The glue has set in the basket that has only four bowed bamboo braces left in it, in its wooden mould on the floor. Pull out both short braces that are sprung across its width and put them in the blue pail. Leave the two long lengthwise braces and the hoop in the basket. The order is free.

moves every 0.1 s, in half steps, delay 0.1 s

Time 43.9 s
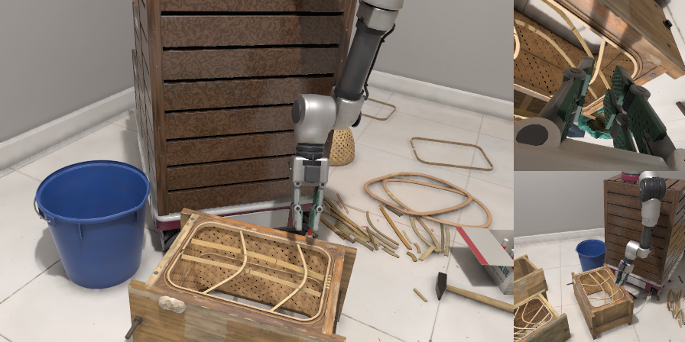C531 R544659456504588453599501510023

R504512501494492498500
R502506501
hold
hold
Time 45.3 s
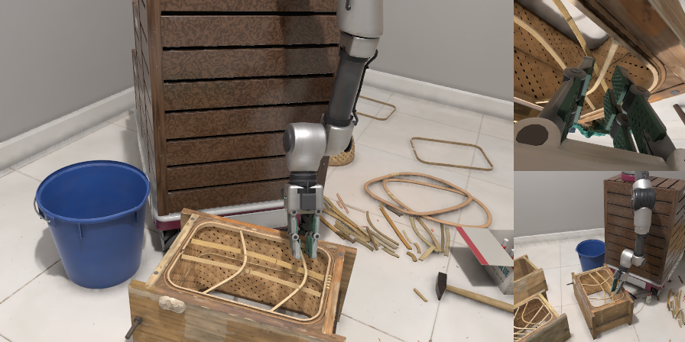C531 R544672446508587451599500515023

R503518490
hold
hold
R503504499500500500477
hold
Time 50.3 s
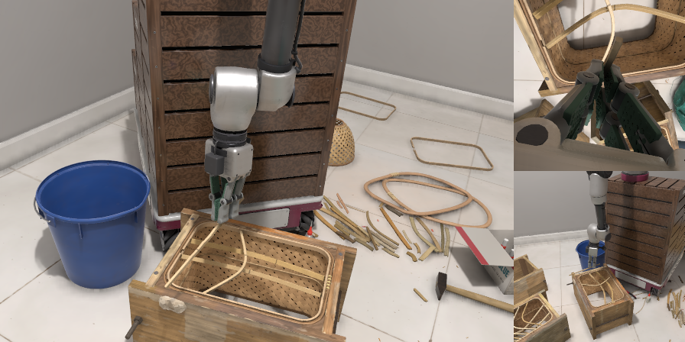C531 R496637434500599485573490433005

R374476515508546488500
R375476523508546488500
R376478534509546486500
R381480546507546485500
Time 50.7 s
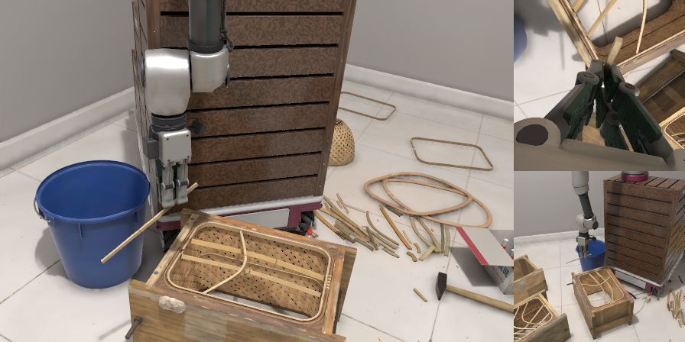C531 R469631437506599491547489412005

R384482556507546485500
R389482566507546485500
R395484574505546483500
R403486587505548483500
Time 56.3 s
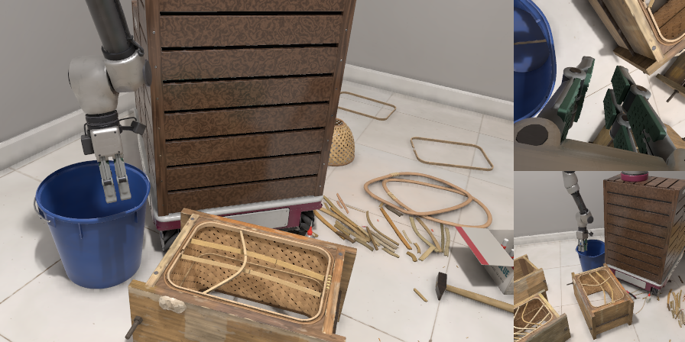C531 R444644451513598483541479411024

R597510464490448518500
R599512471488448517500
R600514481486446519500
R601518492486448517500
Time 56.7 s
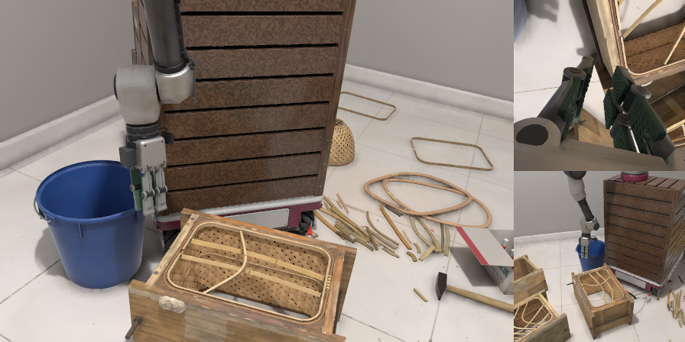C531 R463645446508597479573480435024

R602522503488448517500
R603524512486448517500
R600526523486448517500
R597530533486448517500
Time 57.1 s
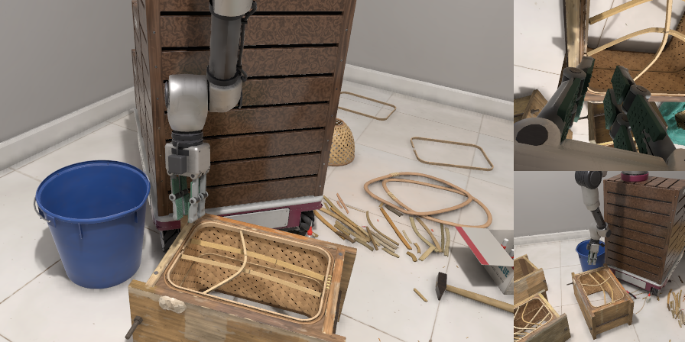C531 R484649448505596472594485468024

R592534542484448516500
R587536551484450516500
R574534553485454514500
R561530547488460511500
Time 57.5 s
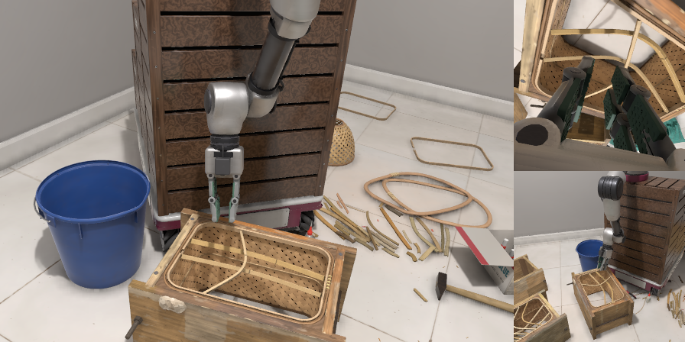C531 R499655457505593464600494500024

R541524536491472508500
R528516526494482505500
R513510512497490501500
R506506502
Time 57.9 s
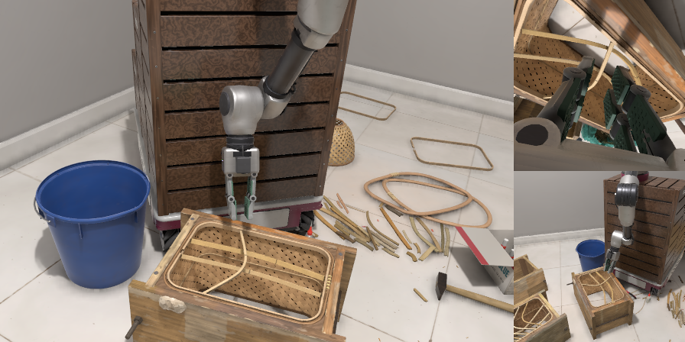C531 R507659464508591460598500519024

hold
hold
R504516489
R507530477
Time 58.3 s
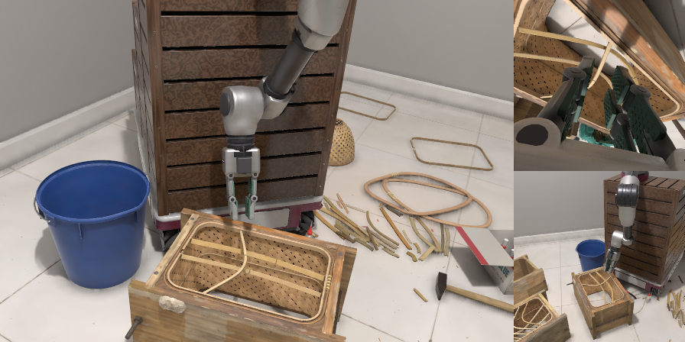C531 R507659464508591460598500519024

R510544468499502502500
R508550467
R508550469
R506546475
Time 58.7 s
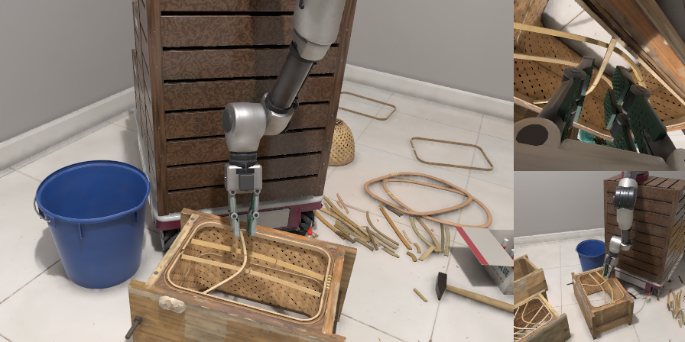C531 R509669457507591460598500519024

R506538481
R504530487
R502518492
hold
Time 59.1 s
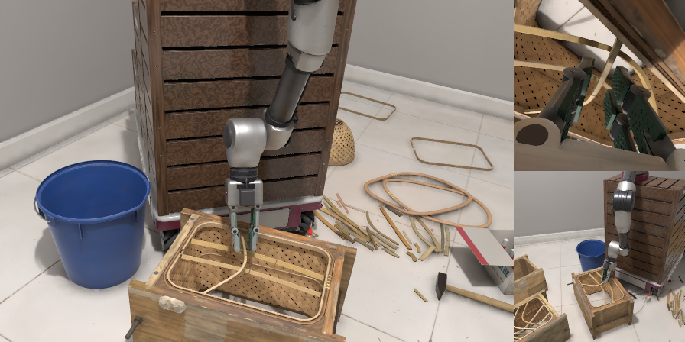C531 R510674454507591460598500519024

hold
R500504500500502500476
hold
hold
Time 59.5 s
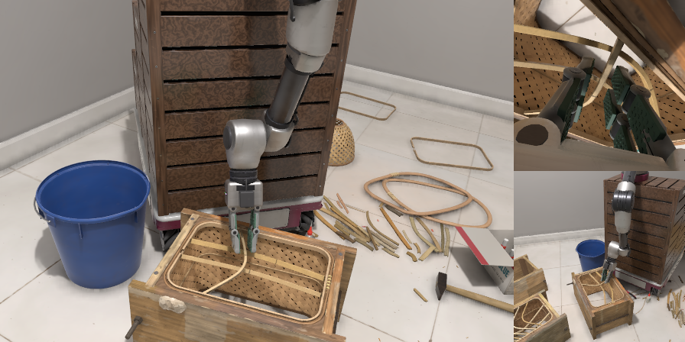C531 R510675454507591460598500518024

hold
hold
hold
hold
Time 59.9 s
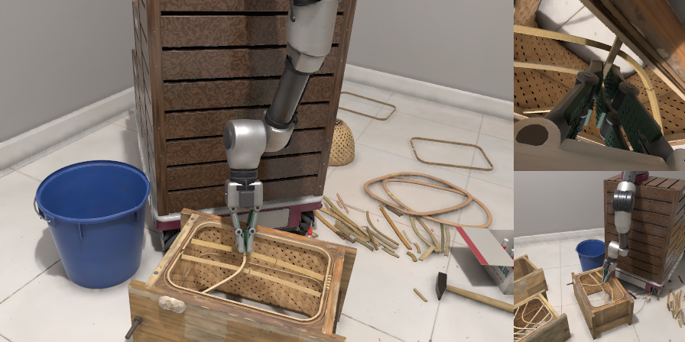C531 R510675454507591460598500518005

hold
hold
hold
hold
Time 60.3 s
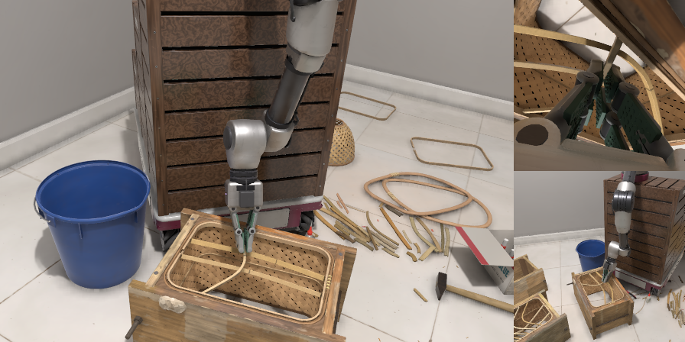C531 R510675454507591459598500518005

hold
R501502496502490501500
R502500492503482499500
R506494489505486497500
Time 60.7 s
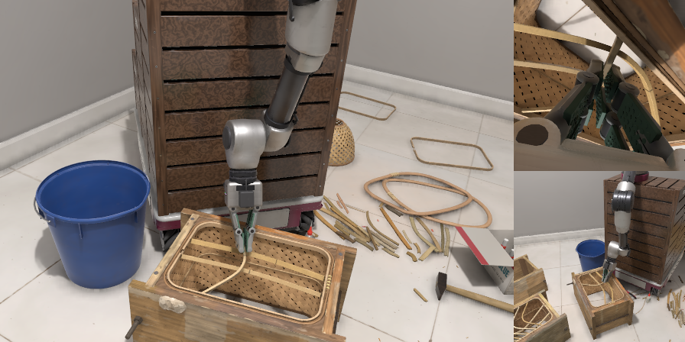C531 R510674454509592461597500523005

R503488490509492497500
R502482492514496496500
R500480494514500494500
R499480497514512494500
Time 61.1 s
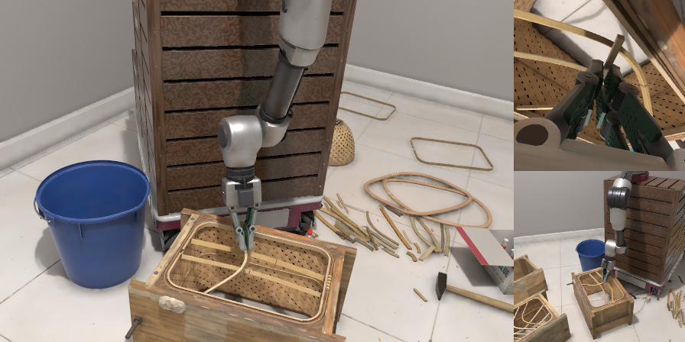C531 R510670453513594469597495525005

R494482505513522498500
R494486511512532502500
R493488517510536503500
R491492516507536504500
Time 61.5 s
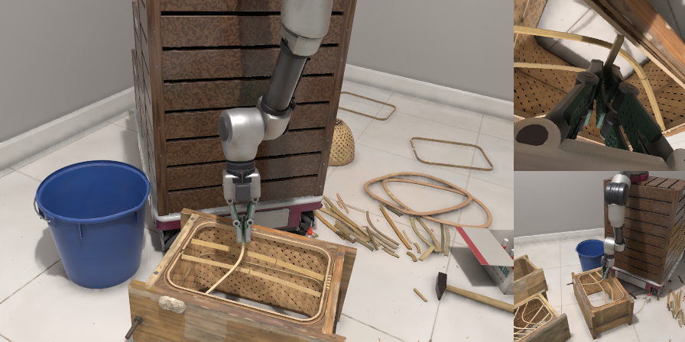C531 R508667455508596475600493505005

R491494516506534506500
R494492513505526506500
R496484507503518503500
R499470502
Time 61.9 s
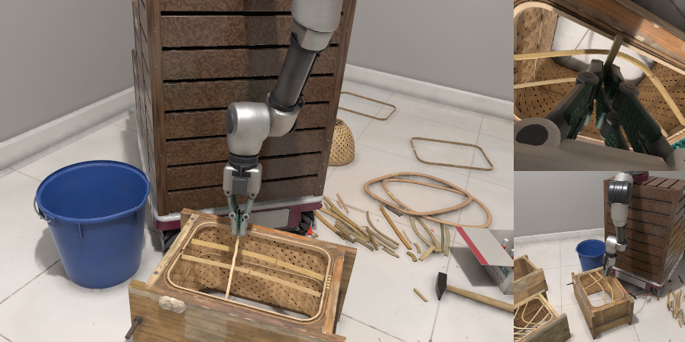C531 R507664458500597477599496486005

R500458500
R503454499
R500456500
R501466498
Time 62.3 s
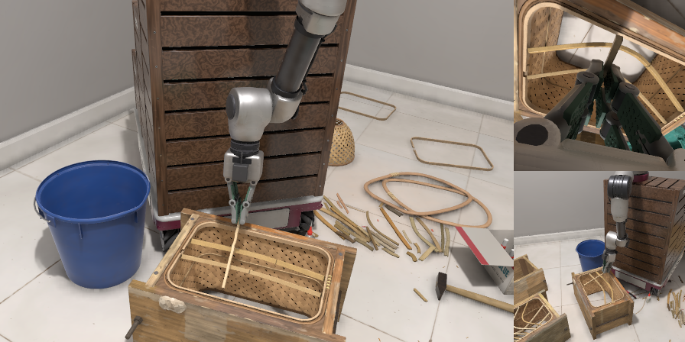C531 R507655458500597477599496485005

R501480498
R503492499
hold
hold
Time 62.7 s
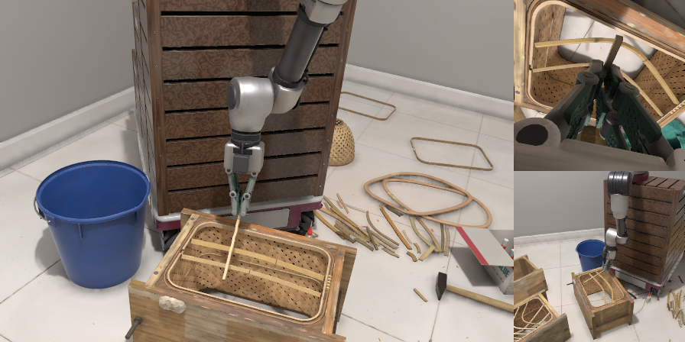C531 R507651458500597477599497485005

hold
hold
hold
hold
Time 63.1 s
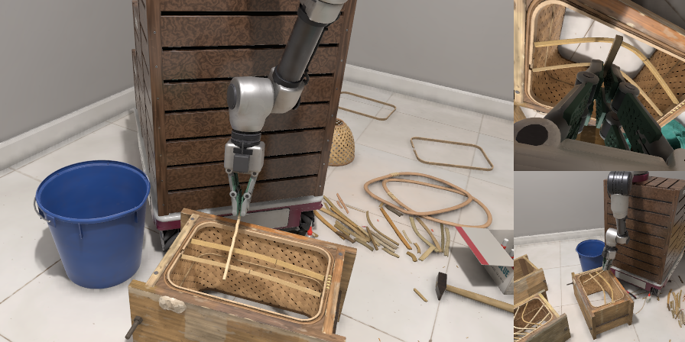C531 R507651458500597477599496485005

R485496487501510498500
R466486475504520495500
R444474459507532492500
R427466452510542488500
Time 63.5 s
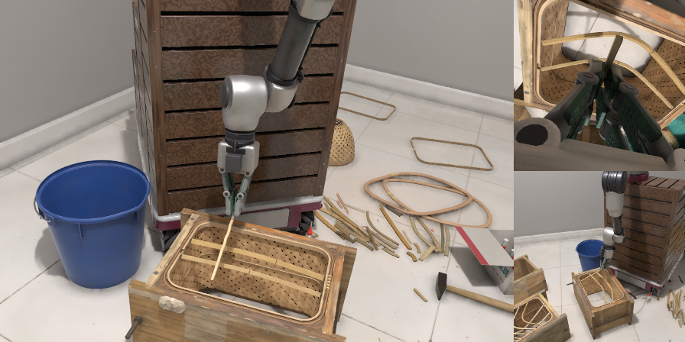C531 R502649455501598479597494475005

R411460449511548487500
R401460456511552485500
R393462468511554485500
R387464479511554485500
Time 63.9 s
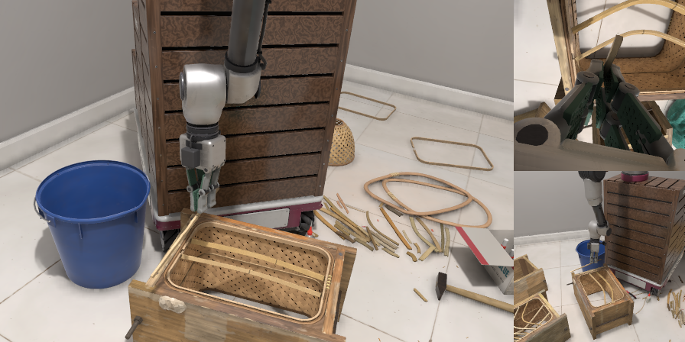C531 R481639445506599487579487439005

R387466493509554484500
R387468504509554484500
R389472519509554484500
R392474531509554484500
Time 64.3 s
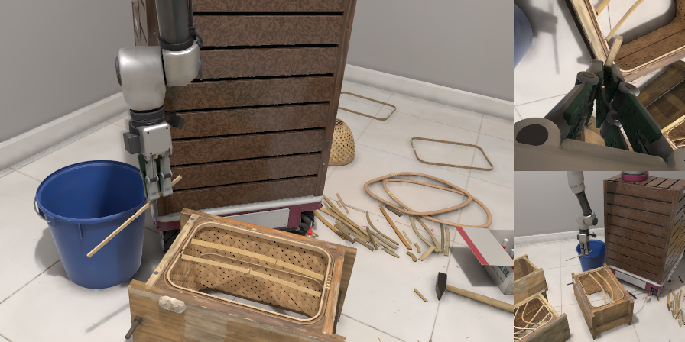C531 R458632445513599490548485414005

R396478545507554483500
R401480555507554483500
R409482568506554481500
R419484577506554481500
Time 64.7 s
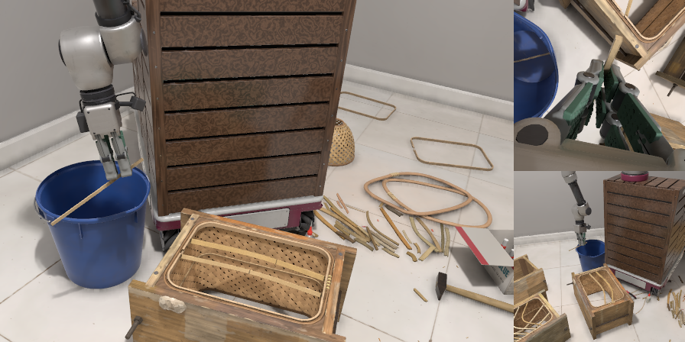C531 R437627455522597489510486401005

R429488586506554481500
R438490596506554481500
R451494602504554480500
R464496606504552480500
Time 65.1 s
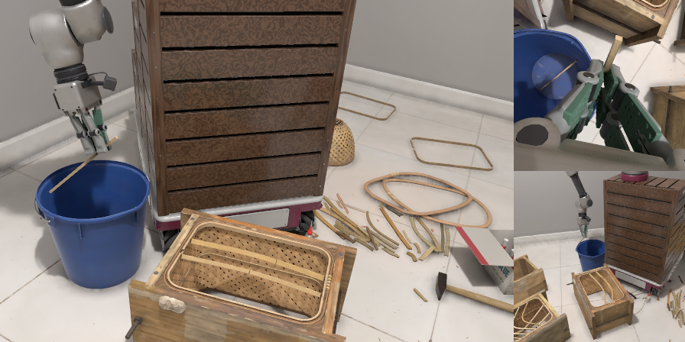C531 R423625474530594482470492405005

R477498598504546480500
R487500586504540482500
R497502564502530488500
R501502542502520492500
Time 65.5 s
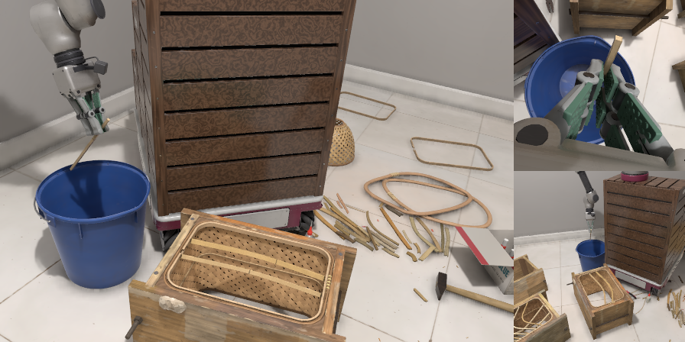C531 R419624490535591476445498416005

R502502520
hold
R502502501500500500500
hold
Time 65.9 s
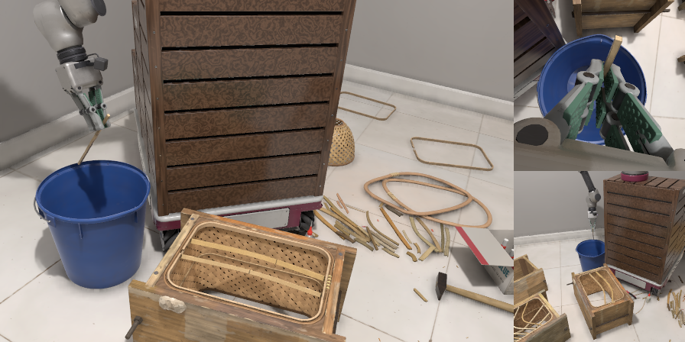C531 R419624494535590474441500420005

R504502499
R505506497
R504526499
R503550499
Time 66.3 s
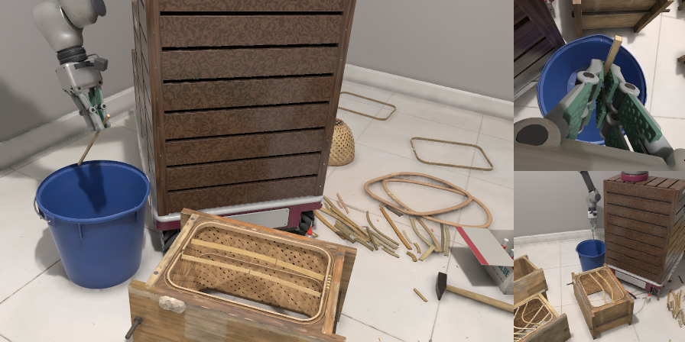C531 R418625494535590474440500420005

R504580499
R502604501
R504620501499502502500
R502626501
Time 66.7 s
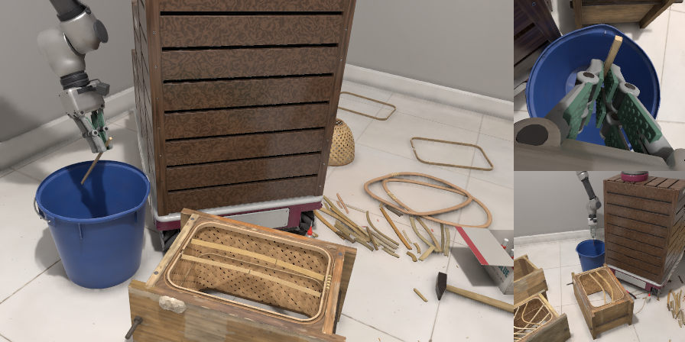C531 R418642494536590474441501420005

R502628501
R502626501
R502616501
R502602501
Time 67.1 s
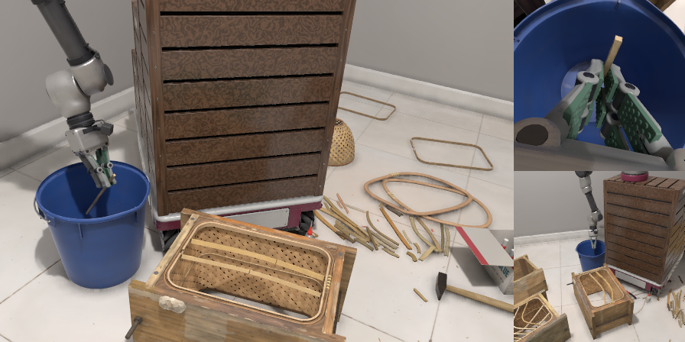C531 R419668494536589474440501420005

R502576501
R502550501499500502518
R501524498
R503508499
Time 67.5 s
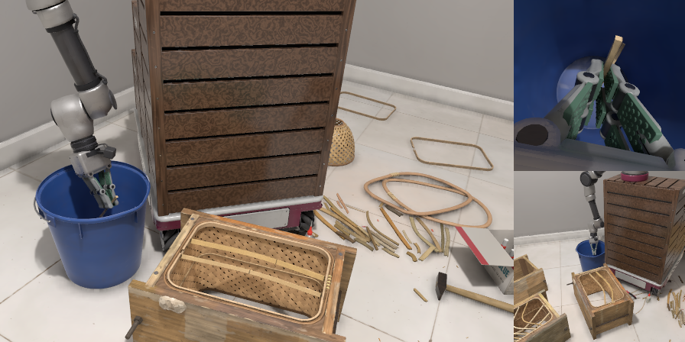C531 R419682494536590474440500420005

hold
hold
hold
hold
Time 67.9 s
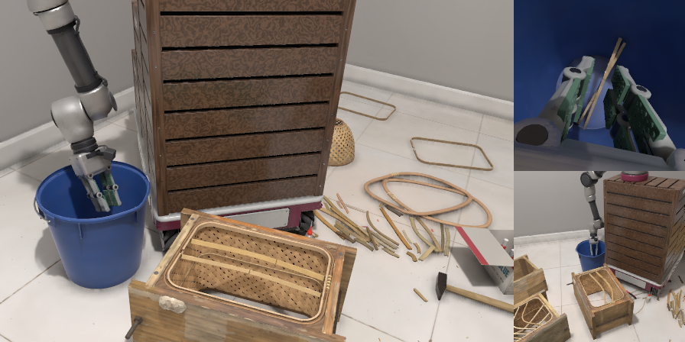C531 R419683494536590474440500420024

hold
hold
hold
R506498500
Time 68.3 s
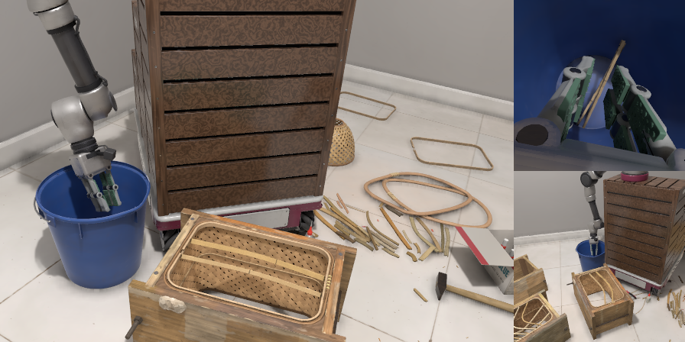C531 R419683494536590474440500420024

R506496500
hold
hold
R504500499
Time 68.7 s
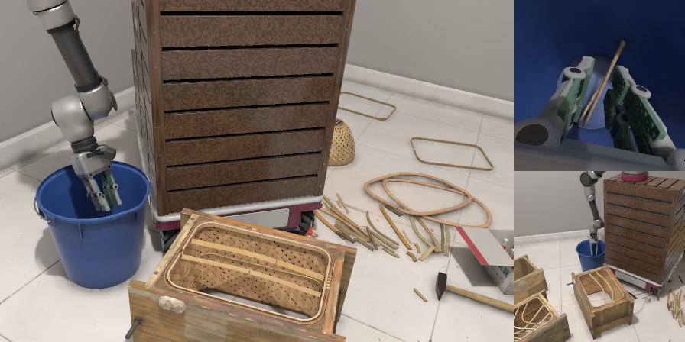C531 R419682494536590474440500420024

R504498499
R502482501
R501460503
R497436503
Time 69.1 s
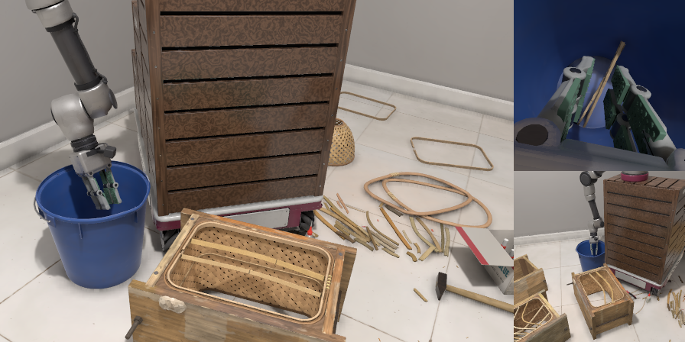C531 R419680495535590474440500420024

R497418503
R494400505
R496390505500500500540
R496386505500500500540
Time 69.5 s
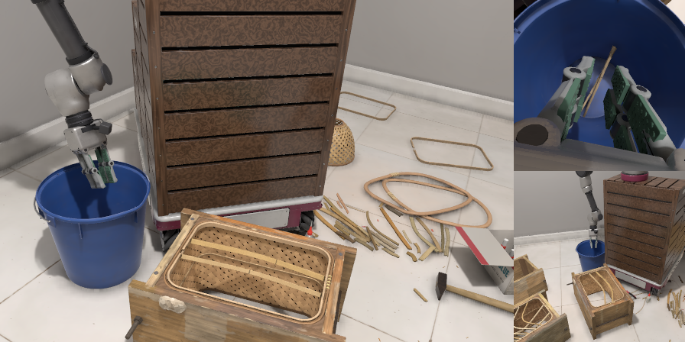C531 R416659496534590473440499420024

R496390505501500498540
R496402505501500498540
R499418504501500498540
R501442503501500498540
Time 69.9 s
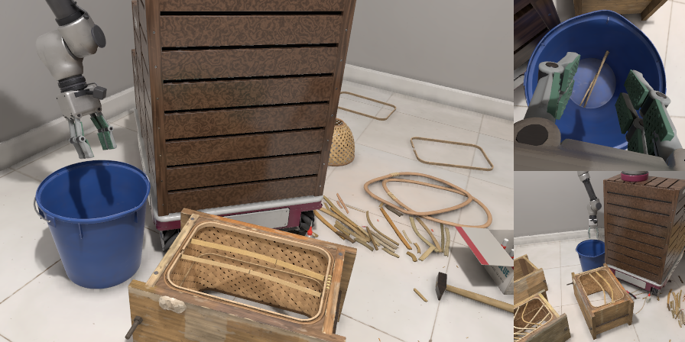C531 R415641497534590474440499420063

R502462501501500498540
R504482501501500498540
R504494499500500500530
R504502499
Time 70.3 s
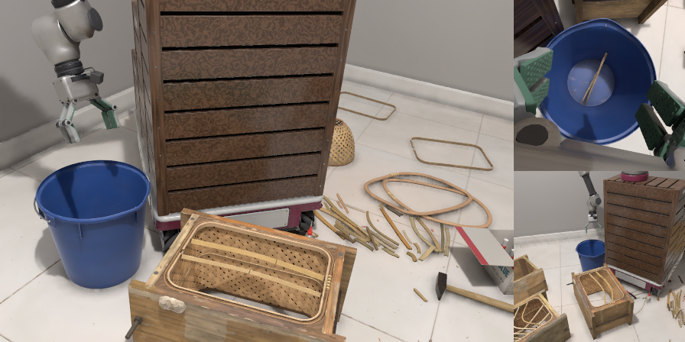C531 R414633498535590474440500420111

hold
hold
hold
hold
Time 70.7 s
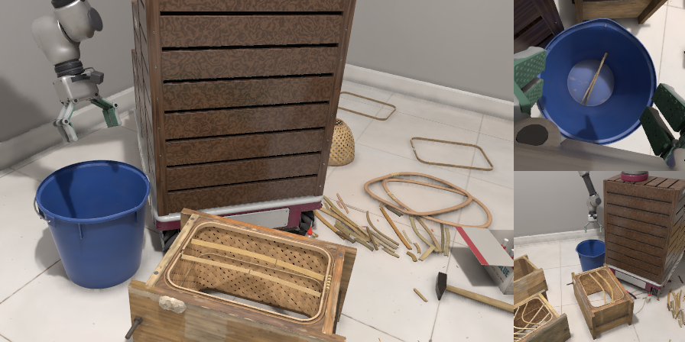C531 R414634497535590474440500420112

hold
R506502500
hold
hold
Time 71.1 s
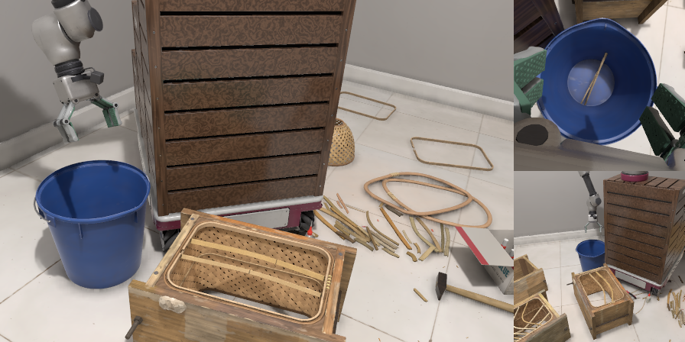C531 R415634498535590474440500420112

hold
hold
hold
hold
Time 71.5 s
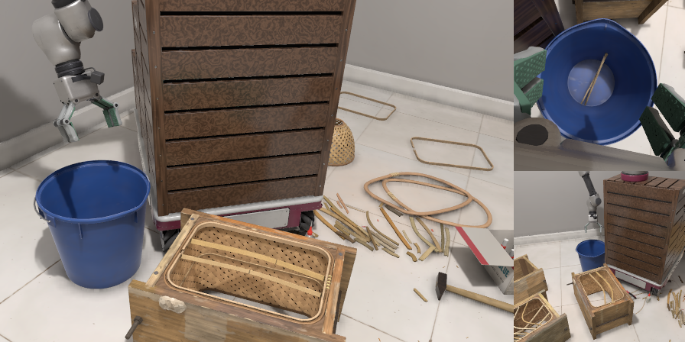C531 R415634498535590474440500420112

hold
hold
hold
hold
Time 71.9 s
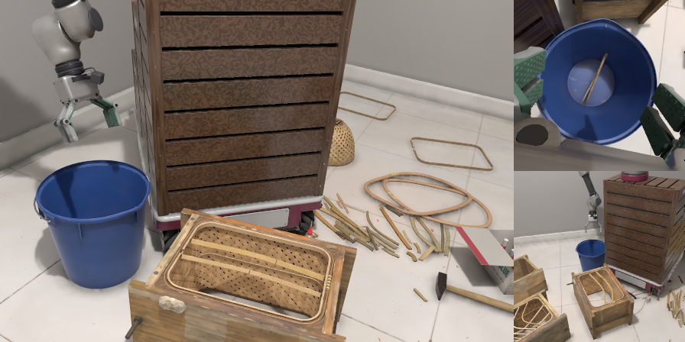C531 R415634498535590474440500420112

hold
hold
hold
hold
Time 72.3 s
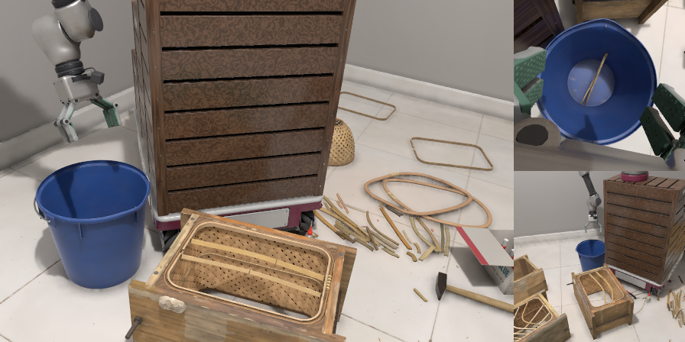C531 R415634498535590474440500420112

hold
hold
hold
hold
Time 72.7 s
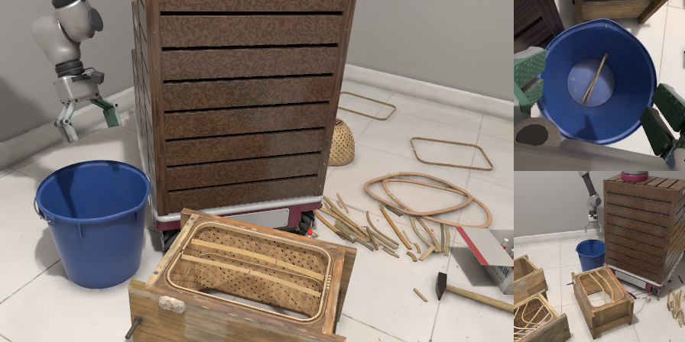C531 R415634498535590474440500420112

done
